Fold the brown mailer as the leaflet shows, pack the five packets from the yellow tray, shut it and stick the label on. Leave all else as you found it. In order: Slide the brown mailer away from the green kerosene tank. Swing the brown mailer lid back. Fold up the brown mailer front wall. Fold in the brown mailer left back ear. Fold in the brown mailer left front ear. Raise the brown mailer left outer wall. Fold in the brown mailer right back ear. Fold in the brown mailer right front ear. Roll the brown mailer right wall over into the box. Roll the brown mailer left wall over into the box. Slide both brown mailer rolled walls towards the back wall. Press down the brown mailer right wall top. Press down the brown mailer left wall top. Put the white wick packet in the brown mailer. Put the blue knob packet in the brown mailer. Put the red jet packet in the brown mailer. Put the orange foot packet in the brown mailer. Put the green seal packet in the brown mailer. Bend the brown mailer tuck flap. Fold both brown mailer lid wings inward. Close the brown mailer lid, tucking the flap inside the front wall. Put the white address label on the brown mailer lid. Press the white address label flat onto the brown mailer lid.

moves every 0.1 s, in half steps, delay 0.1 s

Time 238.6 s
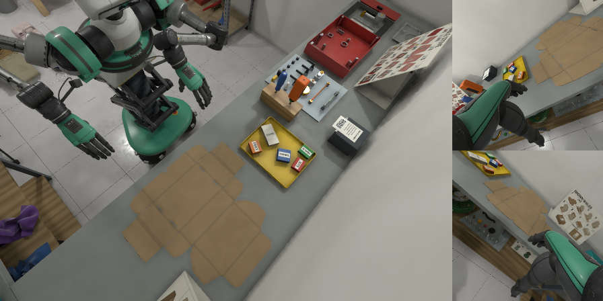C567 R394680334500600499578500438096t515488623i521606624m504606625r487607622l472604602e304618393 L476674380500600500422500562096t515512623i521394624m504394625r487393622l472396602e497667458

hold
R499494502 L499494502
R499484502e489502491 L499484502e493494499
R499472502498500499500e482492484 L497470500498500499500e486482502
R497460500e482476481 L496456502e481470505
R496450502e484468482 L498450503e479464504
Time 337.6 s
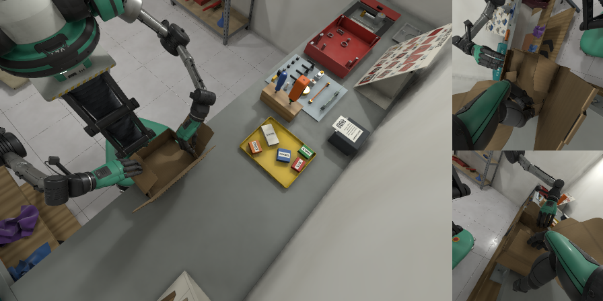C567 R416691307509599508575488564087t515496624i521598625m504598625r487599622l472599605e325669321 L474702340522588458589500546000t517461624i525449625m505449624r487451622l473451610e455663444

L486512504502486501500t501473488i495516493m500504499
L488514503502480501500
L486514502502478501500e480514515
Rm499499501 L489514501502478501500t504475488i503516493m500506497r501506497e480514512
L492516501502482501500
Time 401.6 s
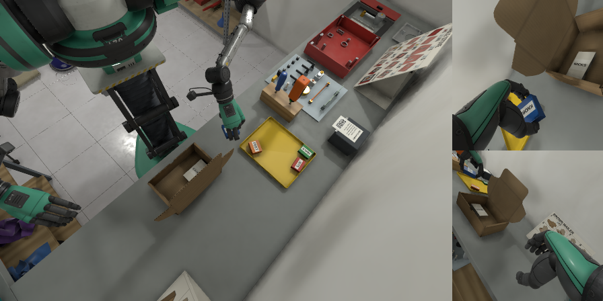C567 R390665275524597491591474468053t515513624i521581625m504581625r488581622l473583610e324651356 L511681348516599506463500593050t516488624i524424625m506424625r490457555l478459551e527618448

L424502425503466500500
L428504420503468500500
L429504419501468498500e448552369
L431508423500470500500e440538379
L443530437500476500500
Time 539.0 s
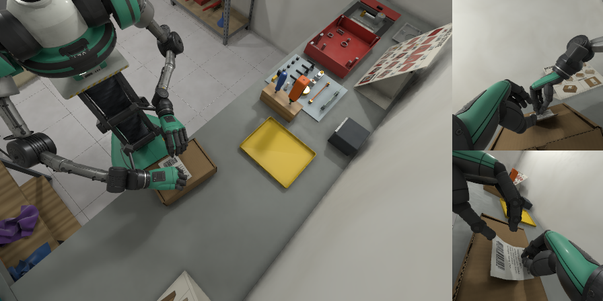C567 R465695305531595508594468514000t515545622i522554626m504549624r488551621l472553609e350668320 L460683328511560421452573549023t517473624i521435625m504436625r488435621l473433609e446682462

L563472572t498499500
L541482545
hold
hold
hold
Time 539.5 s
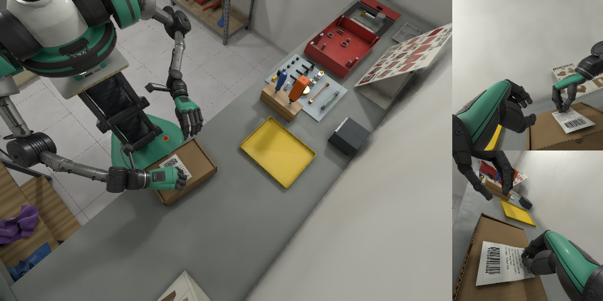C567 R465694305531595508594468514000t515546623i521554626m504549625r488551621l472553609e350668320 L472677343511560421452573549022t515472624i521435625m504436625r488435621l473433609e453672477

hold
hold
L503502500
L504504498
hold
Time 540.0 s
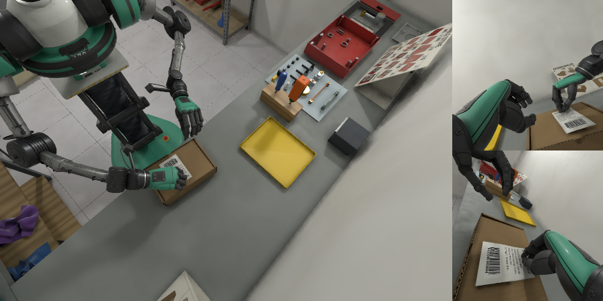C567 R465694305531595508594468514000t515546623i521554626m504549625r488551621l472553609e350668320 L472677343511561421452573549022t515472624i521435625m504436625r488435621l473433609e453672477

hold
hold
R500498500
R499484502
R490480515502504501500
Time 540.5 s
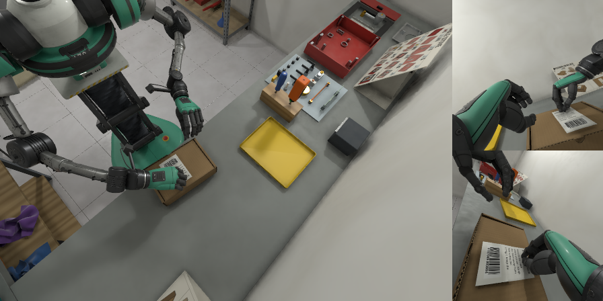C567 R465694305530595508594469514000t515545623i521554626m504550625r488551621l472553609e350668320 L472677342511561421452573549022t515472624i521435625m504436625r488435621l473433609e453672477

R476484530500508500500t501503499
R466494542500510500500
R464498545500510500500
R473508537
R483514525502504501500
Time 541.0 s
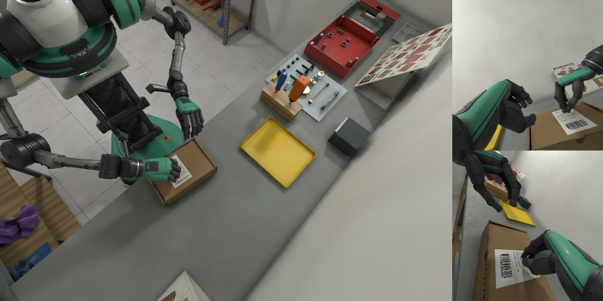C567 R459691312531595506595469508000t515545623i521554626m504550625r488551621l472553609e342671321 L473677342511561421452573549022t515472624i521435625m504436625r488435621l473433609e453672477

R493520509t501500500i500496499m500499499
R498522503
R500516500500500500500
R499506502t501502499i499495498
R499494502t501503499m500498499
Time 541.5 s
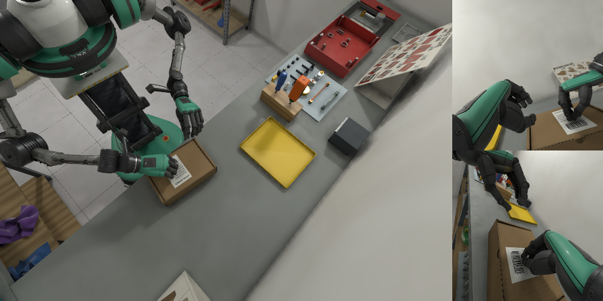C567 R457695316531595506595469506000t515545623i522554626m504550625r488551621l472553609e338673323 L472677342511561421452573549022t515472624i521435625m504436625r488435621l473433609e453672477

R498480503
R480478509t501502500
R459488516t501503499
R459502516
R471512510
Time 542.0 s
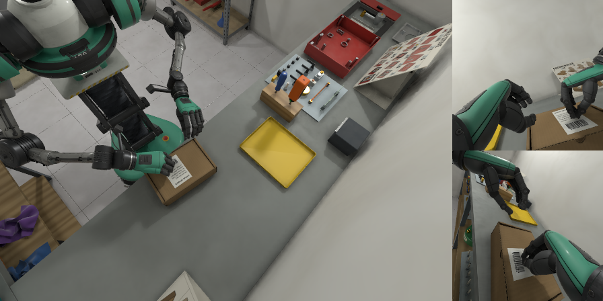C567 R452692318531595506595469506000t515545623i521554626m504550625r488551621l472553609e334673323 L473677342511561421452573549022t515472624i521435625m504436625r488435621l473433609e453672477

R486520504
R496522502
R502514501
R500504500t501500500i499496499m500499500
R500490500t501503499i499495498
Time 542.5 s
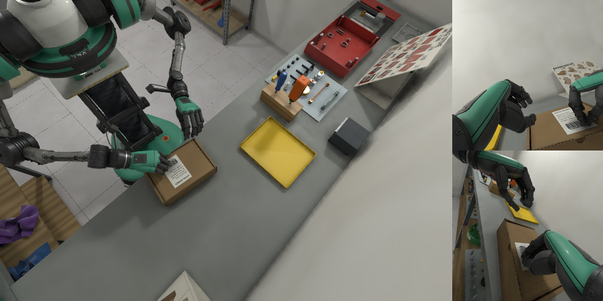C567 R449695319531595506595469506000t515545623i521554626m504550625r488551621l472553609e330674324 L473677342511561421452573549022t515472624i521435625m504436625r488435621l473433609e453672477

R505478504
R522478515
R537488527
R536502529
R527512521
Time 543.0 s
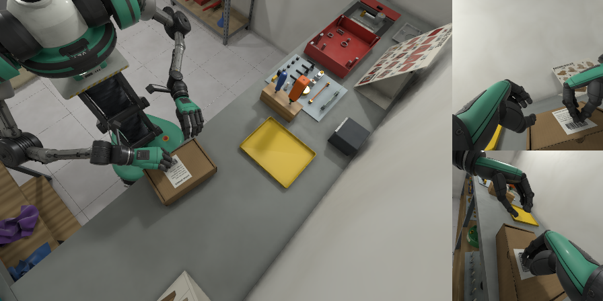C567 R453692322531595506595469506000t515545623i521554626m504550625r488551621l472553609e335674324 L473677342511561421452573549022t515472624i521435625m504436625r488435621l473433609e453672477

R513520510
R505520504
R500514500t501501500i500496499
hold
Rt501503499i500495498
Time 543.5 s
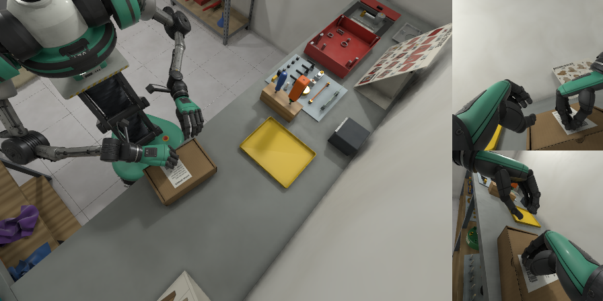C567 R456695325531595506595469506000t515545623i521554626m504550625r488551621l472553609e338675326 L472677342511561421452573549022t515472624i521435625m504436625r488435621l473433609e453672477

hold
hold
R498478499t501500500i499498499m500502500r500503501l499503501 L532476505t500506500i500493500m500493500r500493500l500493500
R494450495t500485502i500511501m500512501r500510501l498512503 L563452511t500512500i500488500m500487500r500488500l500488500
R477434474t500471502i501523501m499529501r500528501l498526502 L578440514t500516500i500484500m501484500r500484500l500483500
R458440454t500466501i500526500m500531500r500530500l500525500 L573444514t500514500i499486500m501486500r500486500l501490500
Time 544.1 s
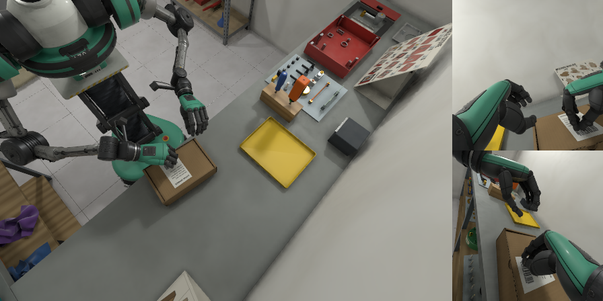C567 R455688324531595506595469506005t515538624i521559626m504557625r487558622l471561611e337673323 L481671344511561421452573549038t515480624i522426625m504426625r488426621l472424610e462664478

R440446437i500521499l501518499 L545462508l501495500
R433452429i499511499m501510499r500510499l502511498 Ll500497500
R430456427 Li500499500
R433458427t500499500
R432458428
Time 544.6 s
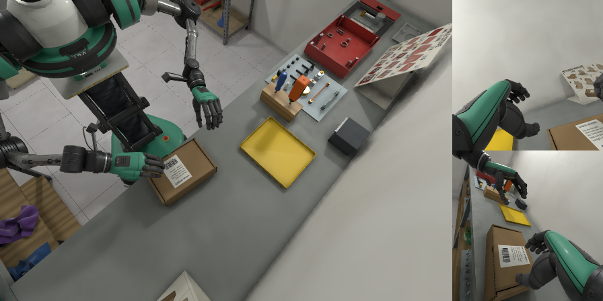C567 R441676308531595506595469506060t515509624i521584625m504584625r487585622l472586610e327667317 L489665345511561421452573549060t515491624i521415625m504416625r488415621l473413610e466658479

R433458427
R433458427l500501500
R437460432
R459474458
hold
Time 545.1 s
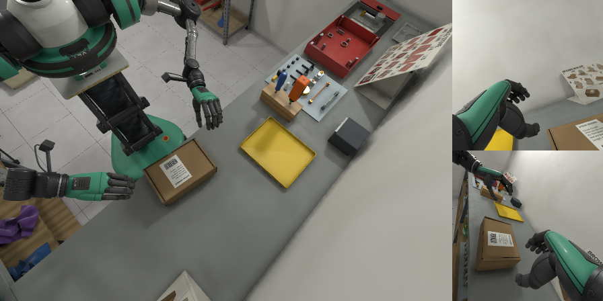C567 R423665289531595506595469506061t515509624i521584625m504585625r487585622l472588610e315659313 L489665345511561421452573549061t515491624i521415625m504415625r488415621l473413610e466659479

L502500501
hold
hold
hold
L497498500
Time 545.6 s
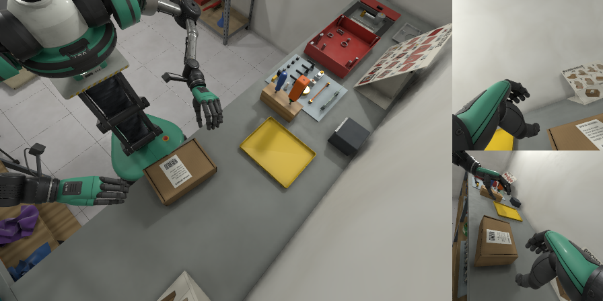C567 R422664288530595506595469506061t515509624i521584625m504585625r487585622l472588610e315659313 L489665345511561421452573549061t515491624i521415625m504415625r488415621l473413610e466659479

hold
L499498502
hold
hold
hold
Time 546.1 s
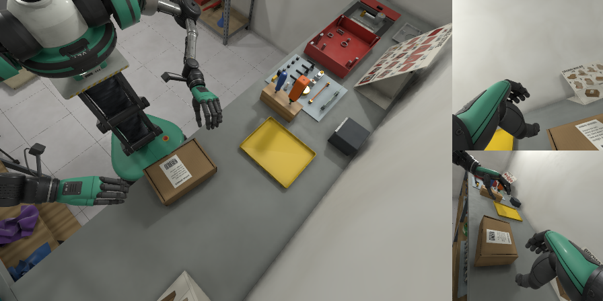C567 R422664288530595506595469506061t515509624i521584625m504585625r487585622l472588610e315659313 L489664345511561421452573549061t515491624i521415625m504415625r488415621l473413610e466658479

hold
hold
hold
hold
hold
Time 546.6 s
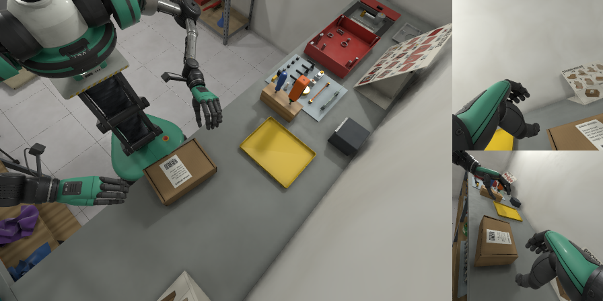C567 R422664288530595506595469506061t515509624i521584625m504585625r487585622l472588610e315659313 L489664345511561421452573549061t515491624i521415625m504415625r488415621l473413610e466658479

done
